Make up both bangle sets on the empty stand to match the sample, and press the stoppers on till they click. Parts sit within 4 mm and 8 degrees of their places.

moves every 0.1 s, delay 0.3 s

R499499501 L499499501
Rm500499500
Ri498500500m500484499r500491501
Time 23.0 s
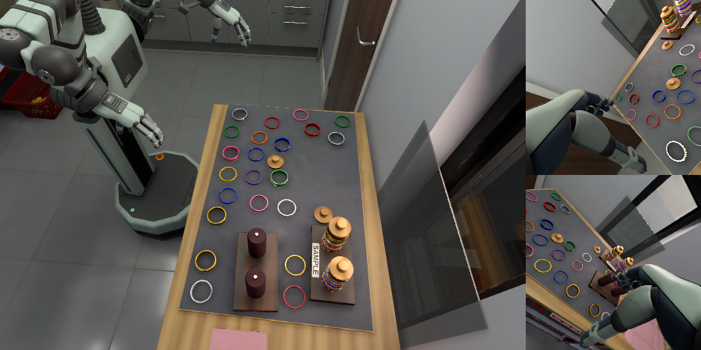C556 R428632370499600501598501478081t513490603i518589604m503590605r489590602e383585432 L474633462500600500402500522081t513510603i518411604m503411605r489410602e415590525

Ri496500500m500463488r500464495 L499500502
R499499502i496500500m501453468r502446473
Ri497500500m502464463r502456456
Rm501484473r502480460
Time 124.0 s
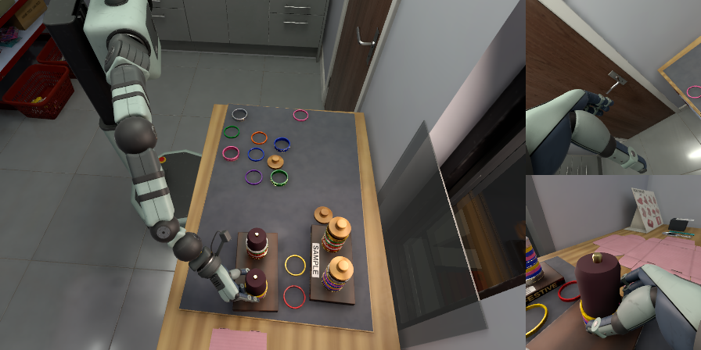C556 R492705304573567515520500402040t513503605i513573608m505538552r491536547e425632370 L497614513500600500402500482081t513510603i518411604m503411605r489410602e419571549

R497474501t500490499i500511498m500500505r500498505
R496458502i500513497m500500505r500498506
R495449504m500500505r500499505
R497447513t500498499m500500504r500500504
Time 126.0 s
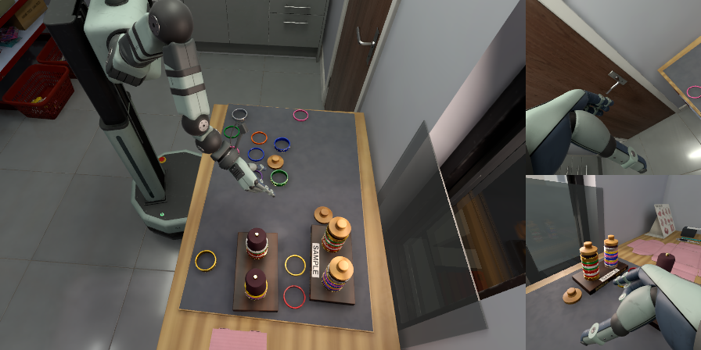C556 R503683373572567518525499403056t513492603i513583606m505536562r491534555e450587411 L498614513500600500402500482081t513510603i518411604m503411605r489410602e419571548

R510517553500499500500e525517545
R510516553500499500500e523520548
R510516553500499500500e520524549
R510516554e516526549
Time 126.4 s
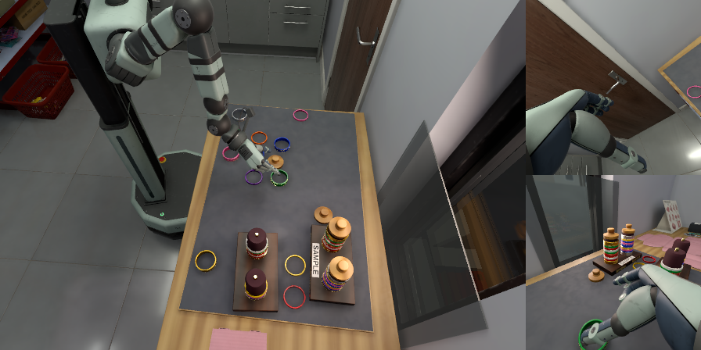C556 R507691396571568520527500404056t513492603i513583606m505536562r491534555e459590425 L497614513500600500402500482081t513510603i518411604m503411605r489410602e419571548

R510517553500499500500e511526548
R509520549
R508523544
R505525529
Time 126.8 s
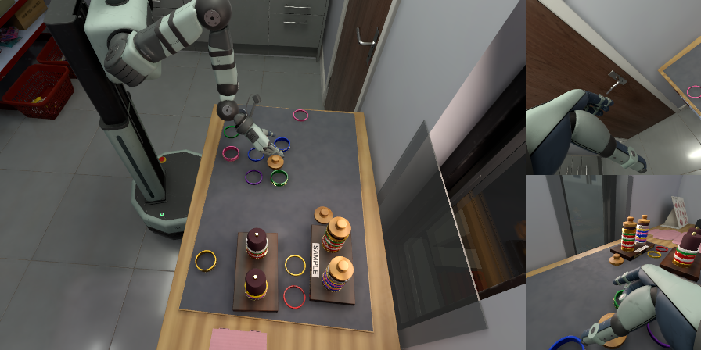C556 R511697416570568521529500404056t513492603i513584606m505536562r491534555e467600446 L498614513500600500402500482081t513510603i518411604m503411605r489410602e419571548

R502523513500499500500
R499514502
hold
hold
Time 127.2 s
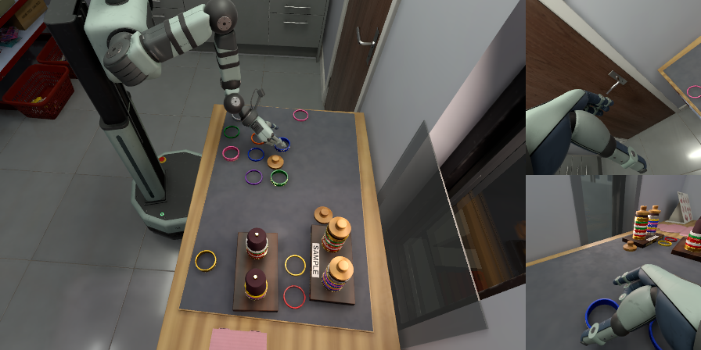C556 R515708434570568521529499404056t513492603i513584605m505536562r491534555e469611461 L497614514500600500402500482081t513510603i518411604m503411605r489410602e419571548

R499499501
hold
hold
hold
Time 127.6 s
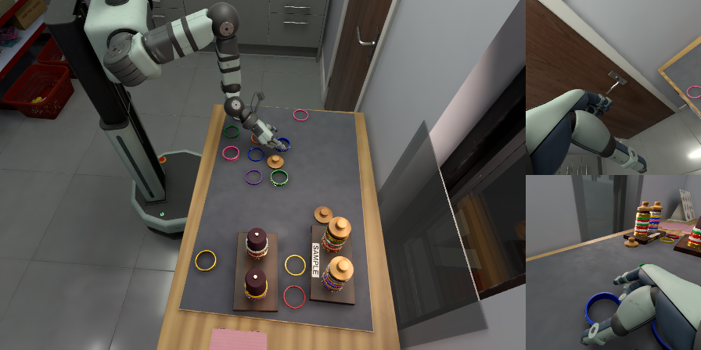C556 R515711434570569522530500405056t513492603i513584605m505536562r491534555e470615461 L497614513500600500402500482081t513510603i518411604m503411605r489410602e419571548

hold
hold
hold
hold
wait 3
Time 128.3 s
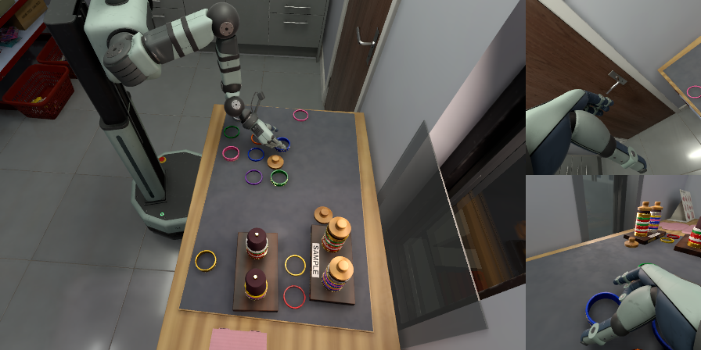C556 R515711434570569522530500405056t513492603i513584605m505536562r491534555e470615461 L497614513500600500402500482081t513510603i518411604m503411605r489410602e419571548

hold
R499512499t500504501i499500500
R499523498t500508501i500496500
R499518498t500511501i500493500
R499505499t499512501i500491500
Rt499511500i500491500
Rt500504500i500496500
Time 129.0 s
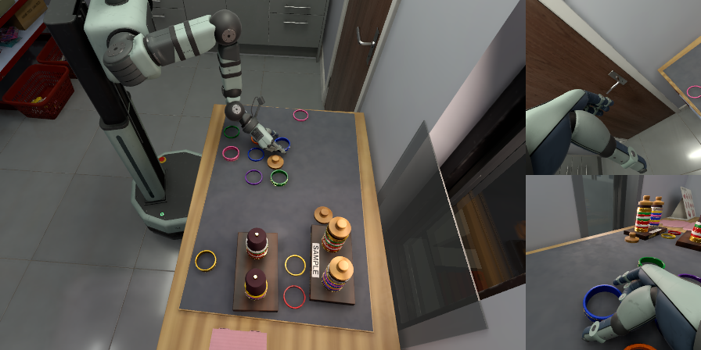C556 R515717434569569522530500405050t513497604i512582606m505536562r491534555e472620461 L497614513500600500402500482081t513510603i518411604m503411605r489410602e419571548

Rt500498500i500501500
R499500501t500502500i500497500
Rt500508500i500492500m500500498r500500498
R499498501t501512500i501488500m500500497
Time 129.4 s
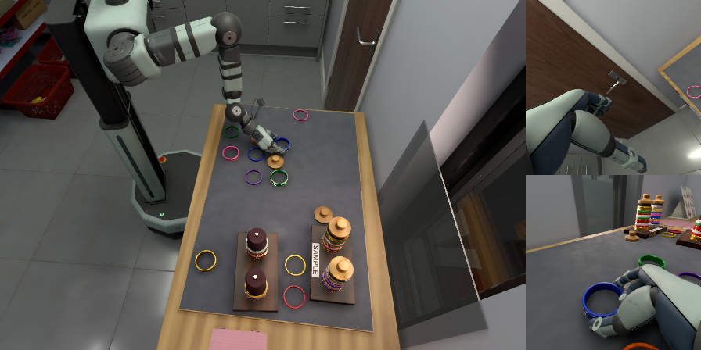C556 R515717434570568522530500405038t513505605i512574606m505536562r491534555e472622461 L497614513500600500402500482081t513510603i518411604m503411605r489410602e419571548

R499489500i501490500r500500498
R498478498t500512499i501489500m500500497r500500498
R497466490m500500497r500500498
R495459480r500500498
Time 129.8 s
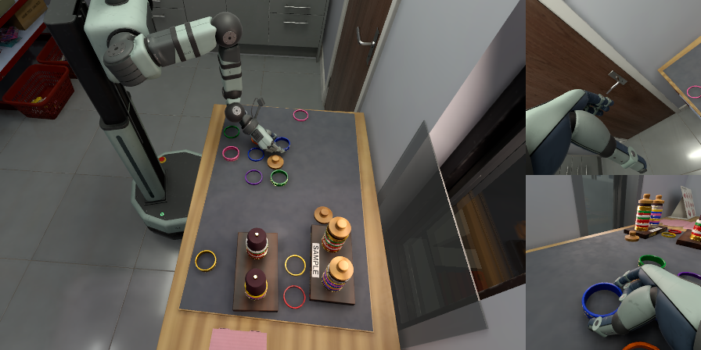C556 R515717434569569522530500405036t513506605i513573606m505536560r491534553e472622461 L498614513500600500402500482081t513510603i518411604m503411605r489410602e419571548

R492464466m500500497r500500498
R491473456
R490481450t501510500m500500498r500501498e491475455
R490485448e488478453
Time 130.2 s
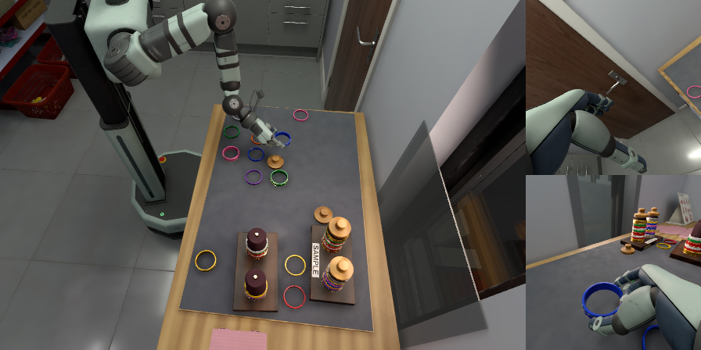C556 R514703428570568522530500405035t512507605i513573606m506536557r491534551e469609457 L497614513500600500402500482081t513510603i518411604m503411605r489410602e419571548

R489486448m500501498r500501498e485481451
R489486449e483485453
R489486450e483490458
R489486449t501511499r500501499e484494461
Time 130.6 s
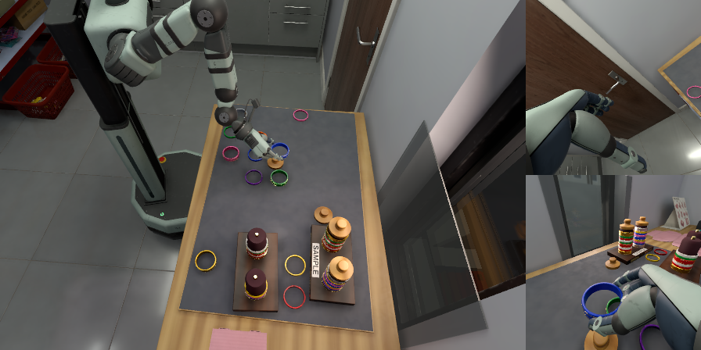C556 R511696409570568522530500405036t512507605i513573606m506536554r491535549e465597439 L498614513500600500402500482081t513510603i518411604m503411605r489410602e419571548

R489486450
R489486449
R489486449500500500500
R489485449
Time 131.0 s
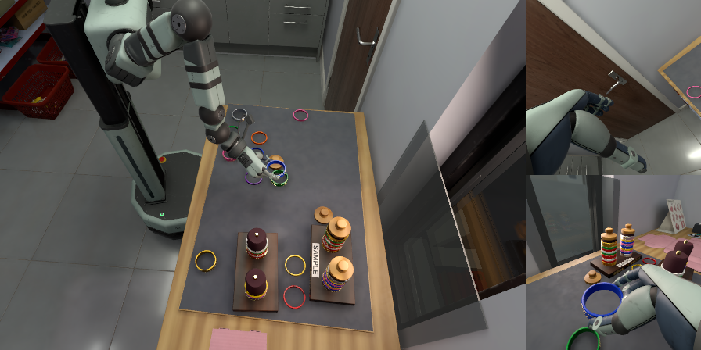C556 R506689384570568522530500405036t513507605i513573606m506537553r491536548e458592420 L497614513500600500402500482081t513510603i518411604m503411605r489410602e419571548

R489485449
R489486449
R489487450
R490488449
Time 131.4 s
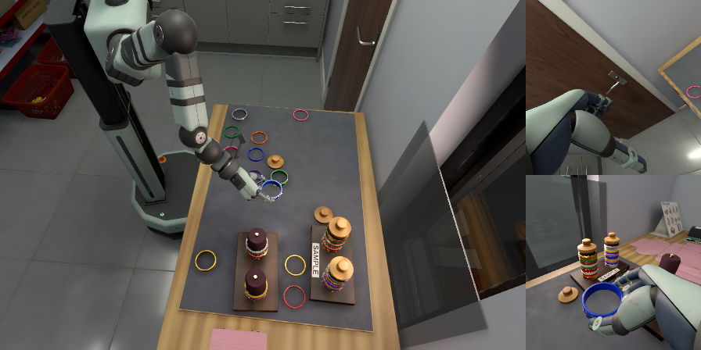C556 R503684362570568522530500405036t513507604i513573606m506537553r491536547e452592407 L498614513500600500402500482081t513510603i518411604m503411605r489410602e419571549

R490490448
R489492448
R489494448
R489496448
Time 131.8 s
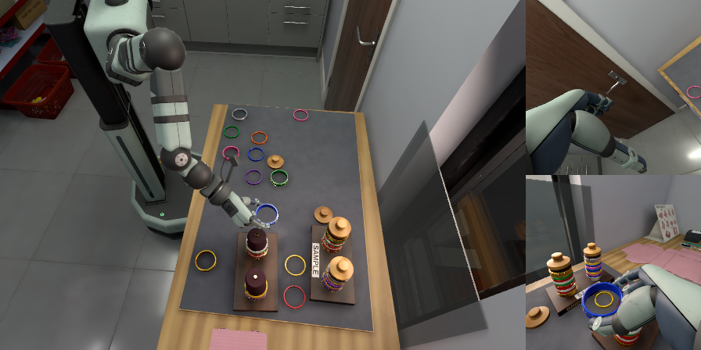C556 R499679340569568522530500405036t513507604i513573606m506537553r491536547e446595396 L497614513500600500402500482081t513510603i518411604m503411605r489410602e419571549

R489497449
R490499452
R492504465
R495508479
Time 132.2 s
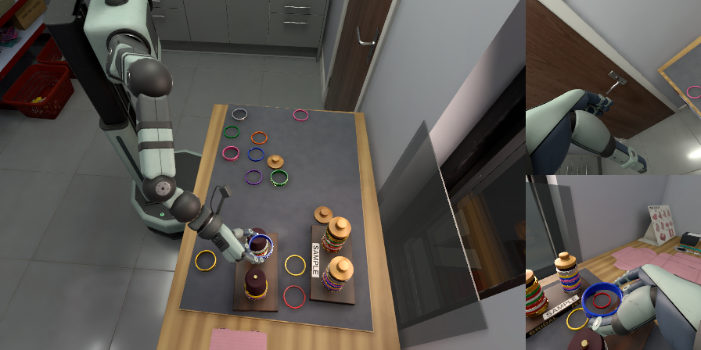C556 R496677320569568522530500405036t513507604i513573606m506537553r491536547e439604384 L498614513500600500402500482081t513510603i518411604m503411605r489410602e419571549

R498505492
R499500499
hold
hold
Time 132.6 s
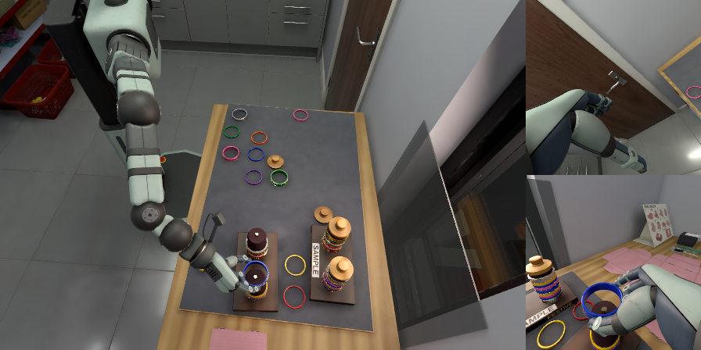C556 R493680304569568522530501405036t513507604i513573606m506537553r491536547e431617375 L497614513500600500402500482081t513510603i518411604m503411605r489410602e419571549

R498505501500500499500
R498512501500500498500
R498515502
R498516502500500499500
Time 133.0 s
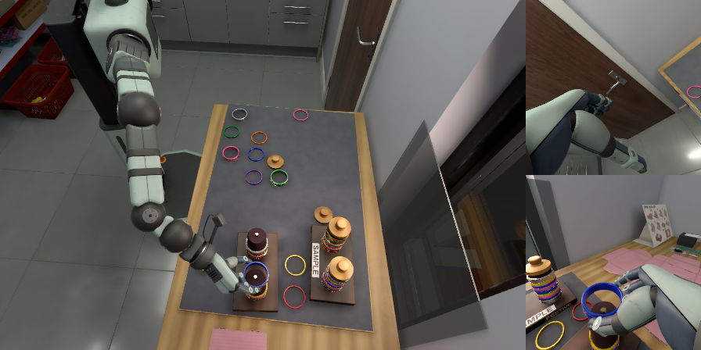C556 R493680304569568522530500405036t513507604i513573606m506537553r491536547e431618374 L498614513500600500402500482081t513510603i518411604m503411605r489410602e419571549

R499517502
R498520501
R499524501
R499528501
